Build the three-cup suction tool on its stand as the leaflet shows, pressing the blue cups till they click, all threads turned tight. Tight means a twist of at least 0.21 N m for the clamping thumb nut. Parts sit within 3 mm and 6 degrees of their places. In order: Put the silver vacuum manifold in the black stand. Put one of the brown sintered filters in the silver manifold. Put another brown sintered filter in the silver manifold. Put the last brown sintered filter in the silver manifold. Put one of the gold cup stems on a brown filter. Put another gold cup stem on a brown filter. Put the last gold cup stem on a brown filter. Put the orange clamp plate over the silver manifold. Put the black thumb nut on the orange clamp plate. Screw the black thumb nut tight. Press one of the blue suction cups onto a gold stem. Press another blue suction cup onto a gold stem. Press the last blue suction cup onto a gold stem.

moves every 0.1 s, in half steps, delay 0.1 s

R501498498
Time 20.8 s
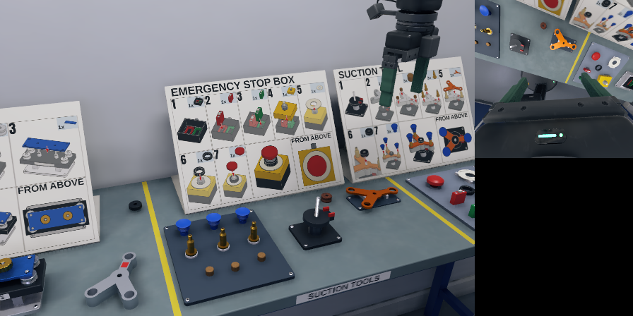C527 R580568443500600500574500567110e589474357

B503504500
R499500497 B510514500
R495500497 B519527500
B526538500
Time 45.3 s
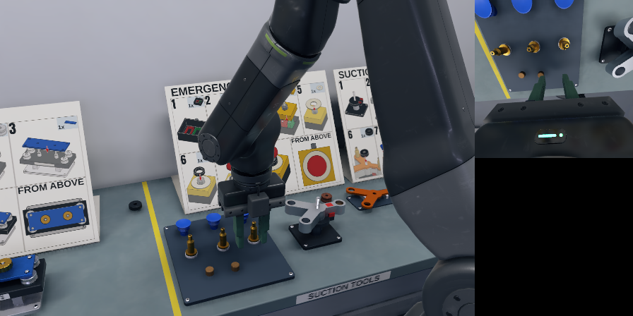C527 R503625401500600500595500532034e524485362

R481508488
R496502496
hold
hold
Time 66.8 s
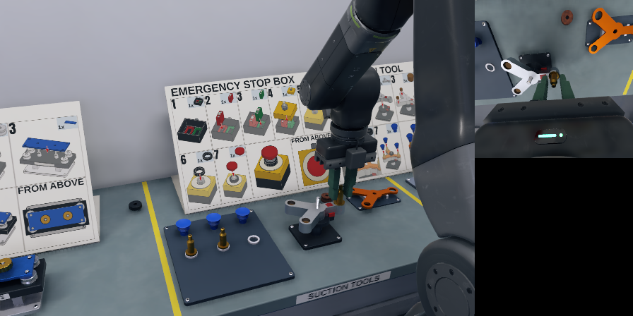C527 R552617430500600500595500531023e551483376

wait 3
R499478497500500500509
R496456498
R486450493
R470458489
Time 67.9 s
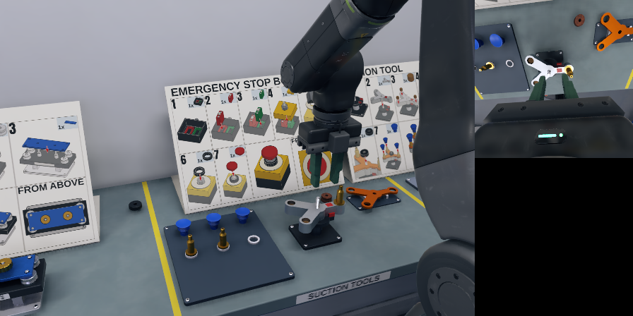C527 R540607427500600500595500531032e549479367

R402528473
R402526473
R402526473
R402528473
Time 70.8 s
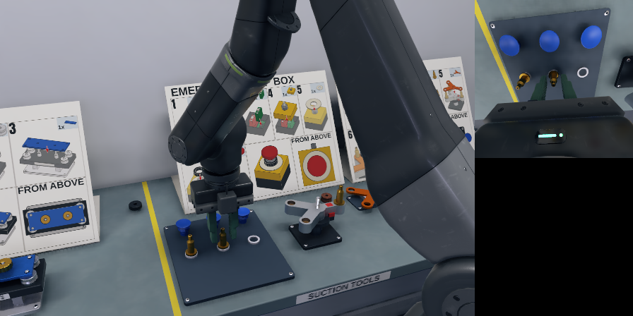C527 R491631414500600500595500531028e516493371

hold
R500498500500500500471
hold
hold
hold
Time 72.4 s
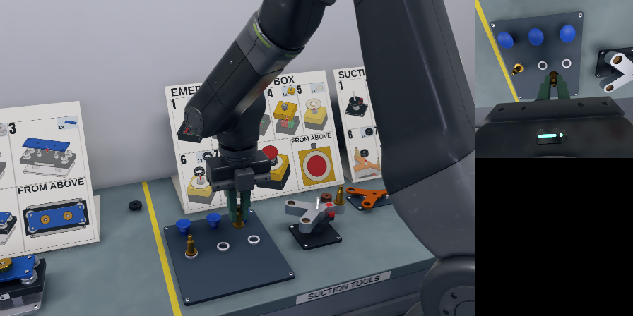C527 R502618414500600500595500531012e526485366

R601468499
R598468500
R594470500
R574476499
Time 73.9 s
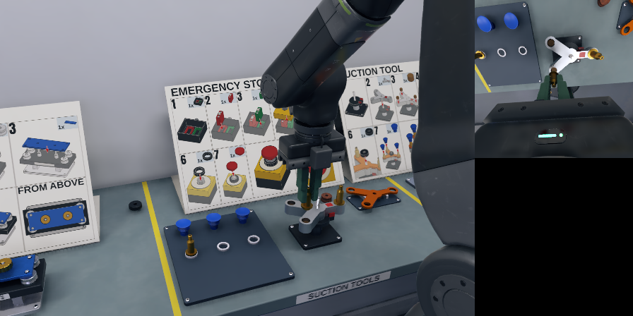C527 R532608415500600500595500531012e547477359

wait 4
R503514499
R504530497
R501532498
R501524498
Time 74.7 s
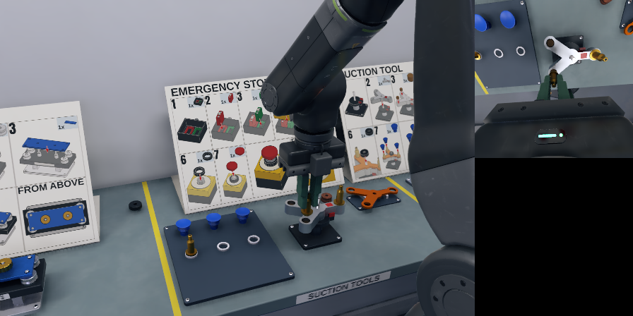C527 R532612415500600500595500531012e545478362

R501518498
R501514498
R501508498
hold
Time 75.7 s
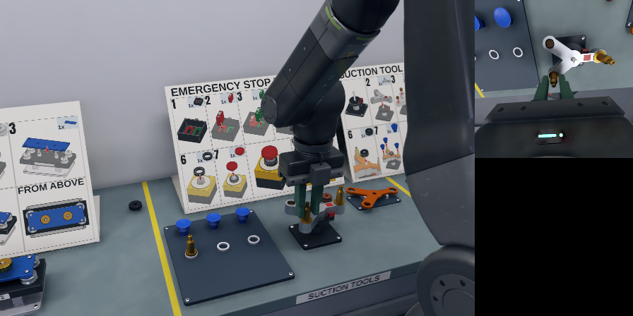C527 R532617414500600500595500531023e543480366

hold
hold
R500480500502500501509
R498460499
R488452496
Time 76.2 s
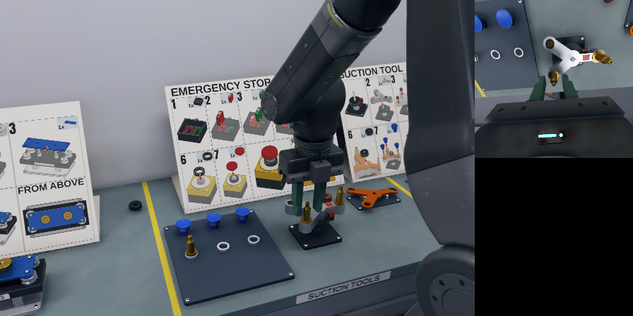C527 R532614415500600500595500531032e544479365

R475458496
R449476495
R426496492
R411514489
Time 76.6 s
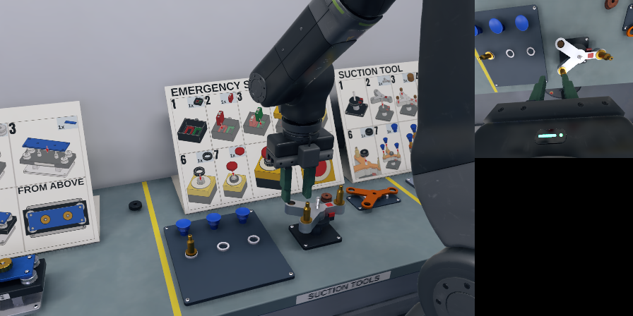C527 R524607414500600501595500531032e545477358

R407522489
R404526490
R404528490
R406528491
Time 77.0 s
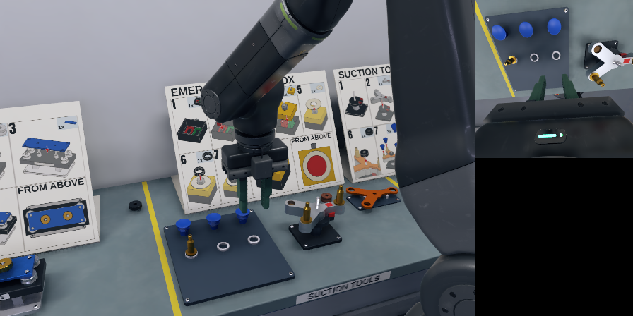C527 R504612411500600501595499531032e534480360

R407528489499500502500
R409528490
R417526492
R436518493
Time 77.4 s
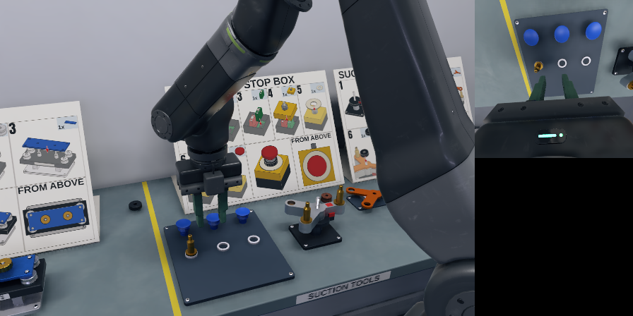C527 R486618409500600500595500531032e520487362

R458512495
R479506496
hold
hold
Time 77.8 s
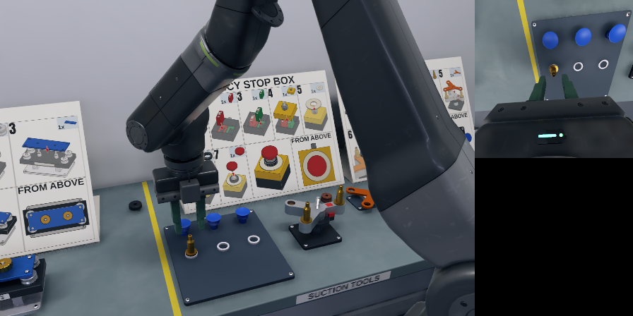C527 R476621408500600500595500531032e514491363

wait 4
R503498499
hold
R503498499
hold
hold
R502510501500500500496
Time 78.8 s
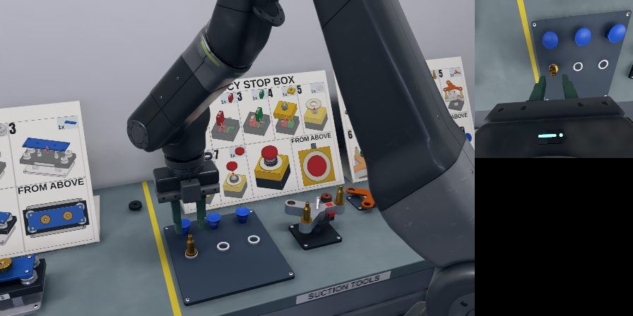C527 R476621408500600500595500531032e514491363

R502524501
R500534500
R501534498
R501532498
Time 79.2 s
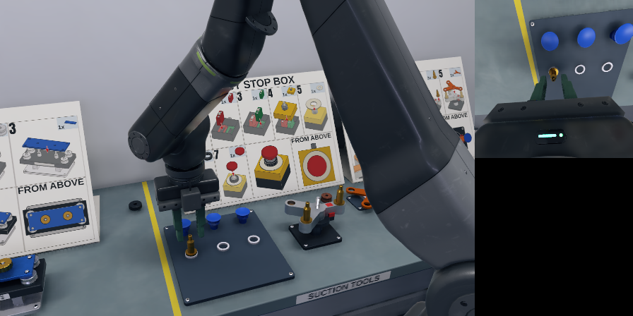C527 R476626409500600500595500531028e511493365

R503526499
R503514499
hold
hold
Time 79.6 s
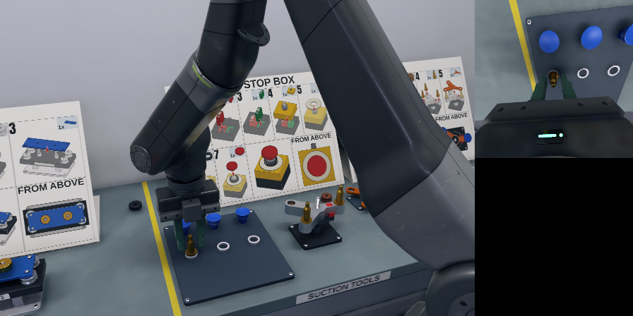C527 R476631409500600500595500531028e508496367

R501498498500500500471
hold
hold
hold
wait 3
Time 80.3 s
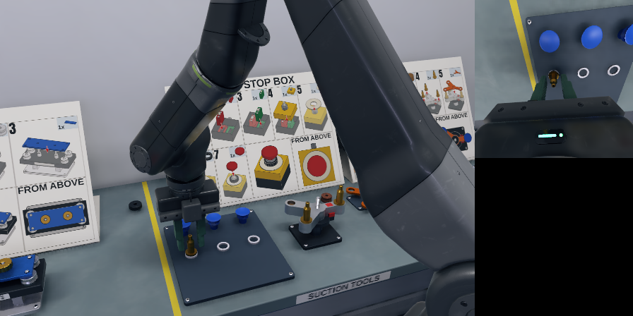C527 R476631408500600500595500531028e508496367

hold
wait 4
R503476499
R506454501
R520446505
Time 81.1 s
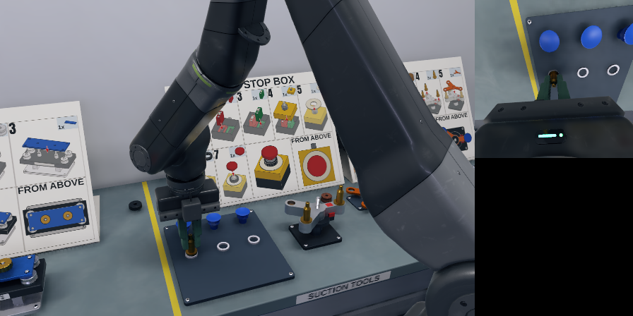C527 R476629408500600500595500531012e509495366

R539450515
R565460526
R588470535
R598474540
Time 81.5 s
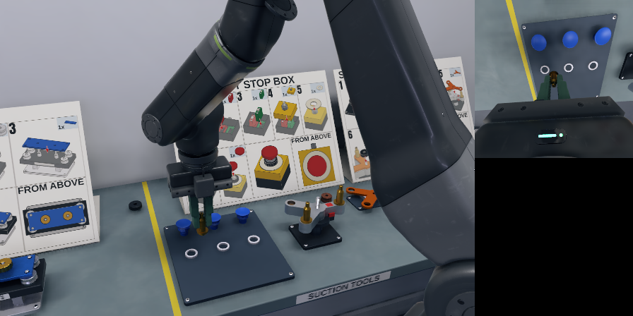C527 R484619412500600500595500531012e518488364

R600474541
R601474539
R601474539
R599474538
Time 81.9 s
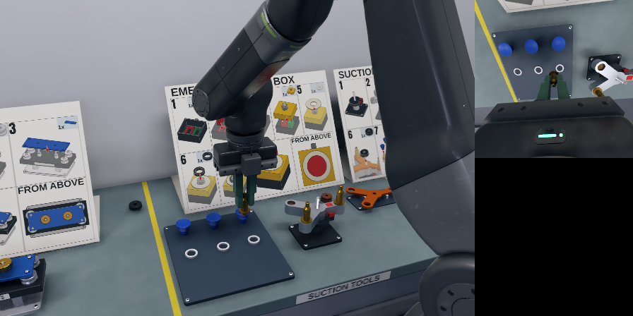C527 R505614421499600500595501531012e531484367

R594476536
R573480528
R551486519
R525494508
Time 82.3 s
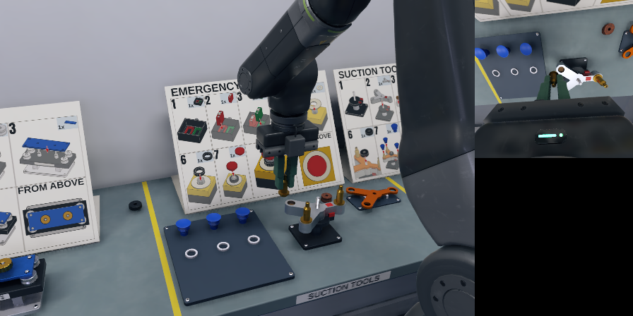C527 R524609429499600500595501531012e541482369

R508498502
hold
hold
hold
hold
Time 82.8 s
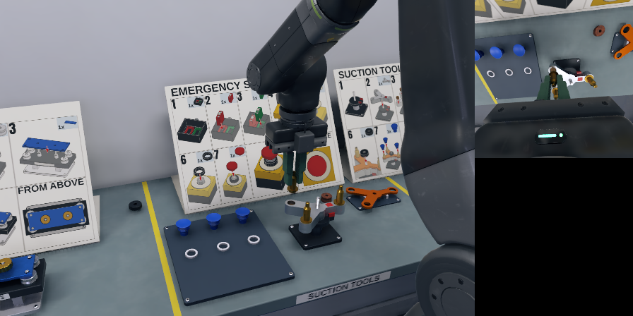C527 R527608430500600500595500531012e543481369

hold
R499498497
hold
R499498497
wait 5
R501514498
R502530496
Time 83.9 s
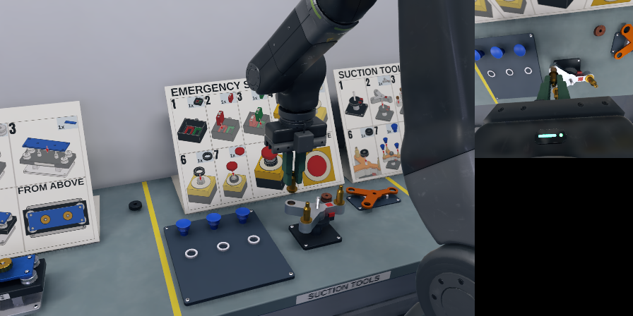C527 R527608430500600500595500531012e542481369

R501532498
R501526498
R501520498
R501514498
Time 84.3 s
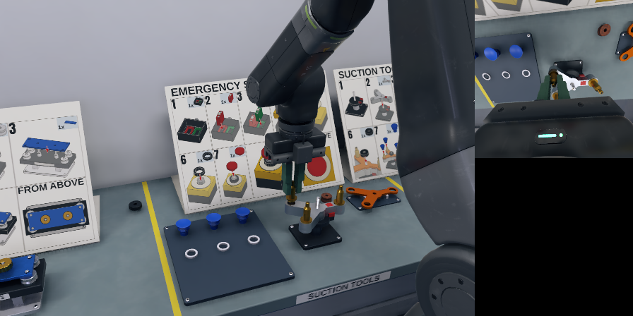C527 R527615430500600500595500531012e540484373

hold
R500500496
hold
hold
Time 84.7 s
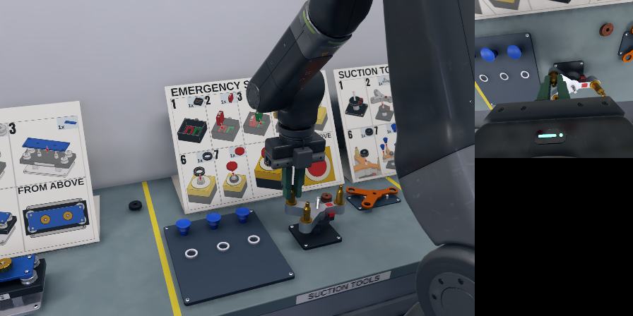C527 R527616430500600500595500531012e539485374

R501500498500500500511
hold
hold
hold
hold
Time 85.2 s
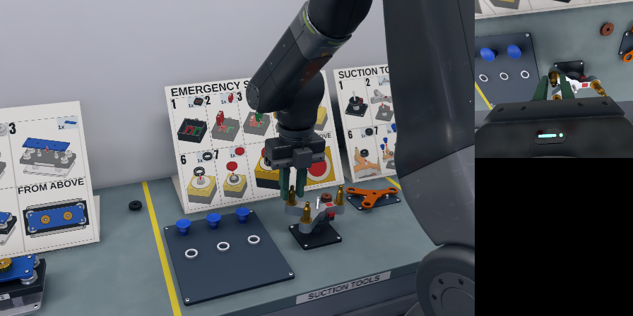C527 R527617430500600500595500531023e539485374

hold
R501480498500500500519
R503462499500498500500
R509452504502494501500
R521456512500488500500
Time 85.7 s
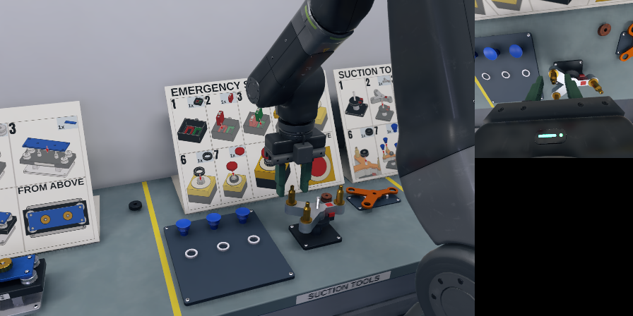C527 R527613430500600500595500532042e541483372

R542474528500476500500
R562498542500466500500
R572516549500460500500
R577526552501456498500
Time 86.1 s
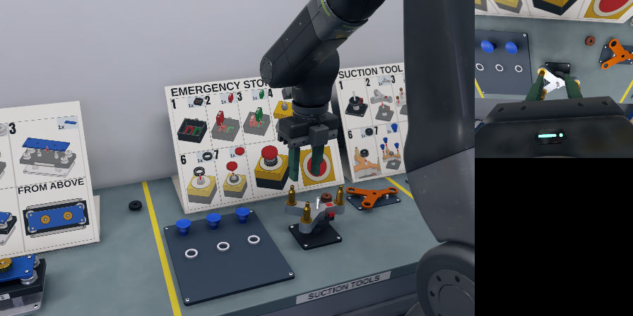C527 R535607436500600500588500547042e546482372

R577530552501456498500
R578532550500456500500
R578532550500456500500
R575532551503456499500
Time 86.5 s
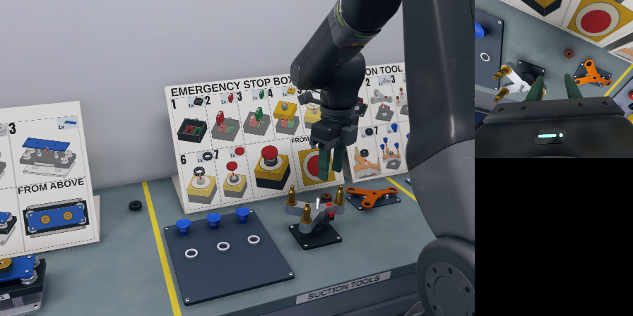C527 R552614448499600499568501573042e551488384

R572530549503458499500
R568528543501460498500
R553520533501468498500
R536514522503480499500
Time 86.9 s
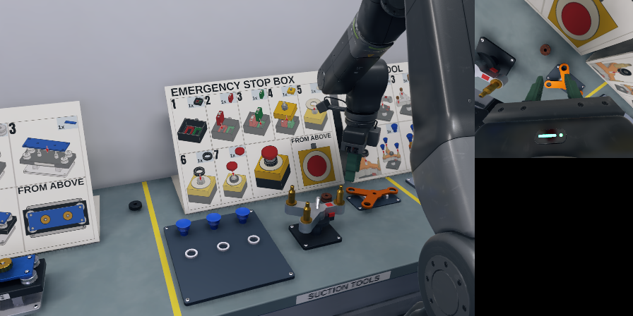C527 R567621459500600500542501591042e558495396

R517506511503490499500
hold
hold
hold
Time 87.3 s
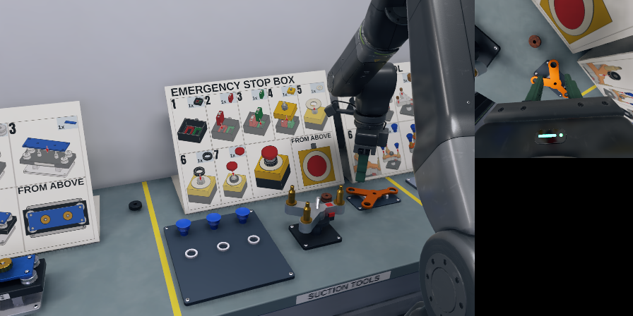C527 R572623463500600500532500595042e560497399

hold
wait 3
R502512496500500500494
R504526497
R504540497
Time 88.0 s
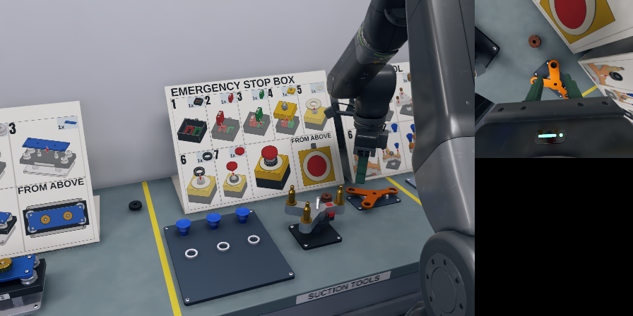C527 R572624462500600501533499595042e560498400

R504544497500500500500
R502538496
R501528498
R499514497
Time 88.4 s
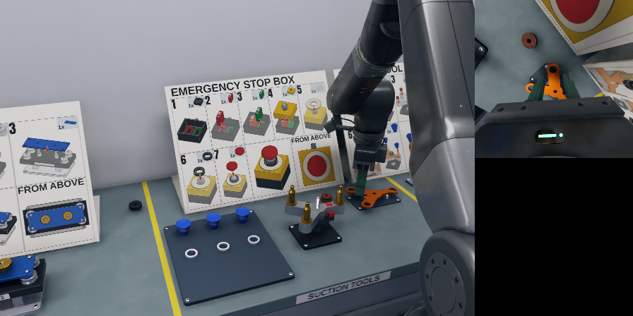C527 R573634462500600500532500595036e561503405

hold
hold
R499498497500500500463
hold
hold
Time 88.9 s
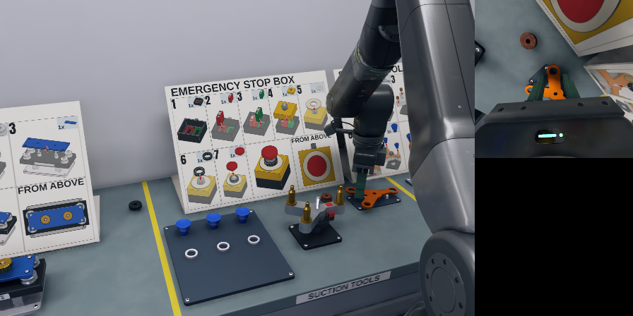C527 R573635462500600500532500595036e560504406

hold
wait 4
R501474498
R497448496
R487422487
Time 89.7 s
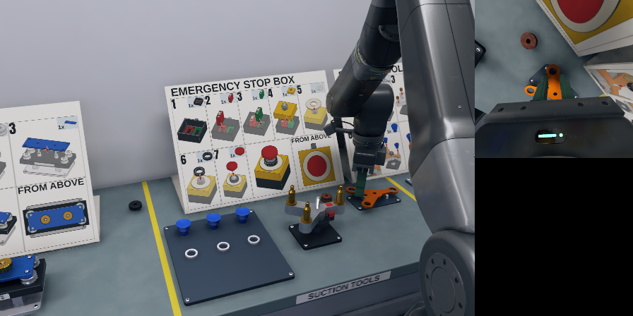C527 R573633462500600500532500595023e560503405

R470410474
R456408463
R444418452
R430440443
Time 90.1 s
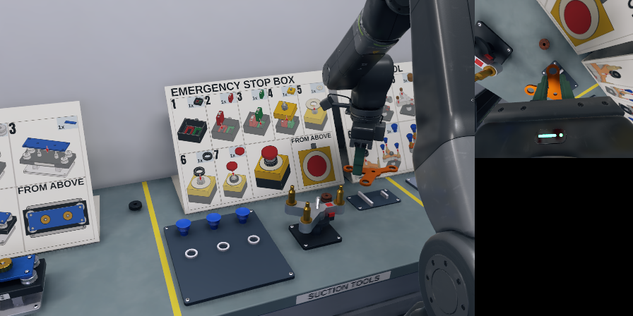C527 R567616458500600500533500595023e558492392

R420462436
R414482430
R413494428499498502500
R414498430
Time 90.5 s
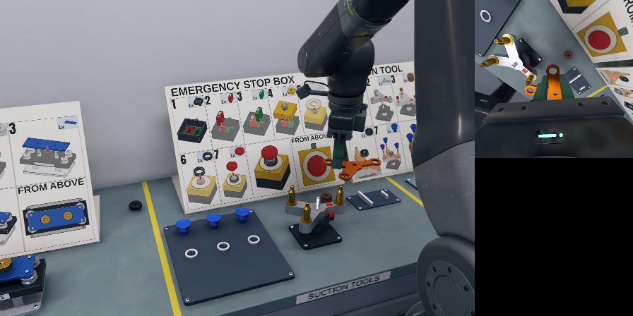C527 R551606444500600500533500595023e552483377

R419498433
R436500446
R456500463
R478500482
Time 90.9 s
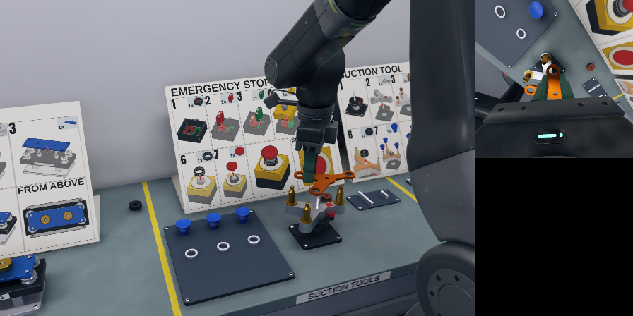C527 R534606431500600500532500595023e546480368

hold
hold
hold
hold
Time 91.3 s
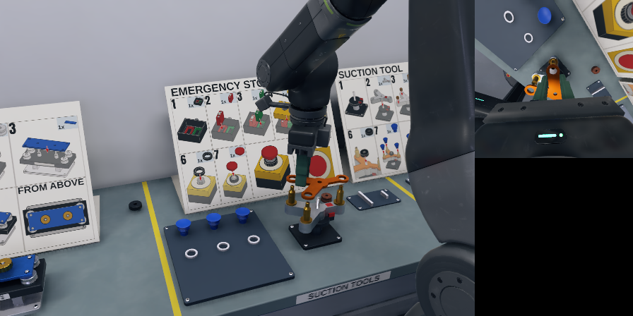C527 R531607428500600500532500595023e545480367

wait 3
R501514498
R501528498
R500530500
R500524500
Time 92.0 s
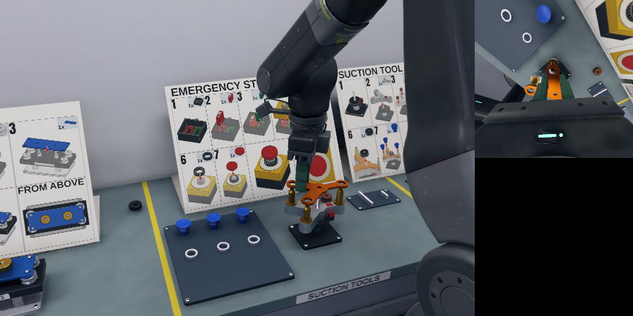C527 R531611428500600500532500595023e544481369

R501520498
R502520496
R501522498
R501524498
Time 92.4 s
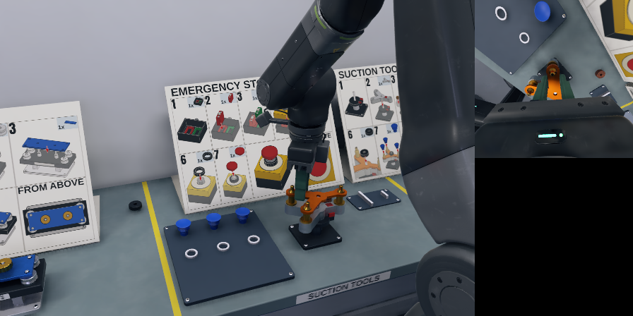C527 R531615429500600500532500595023e542483373

R501520498
R501514498501502498500
hold
hold
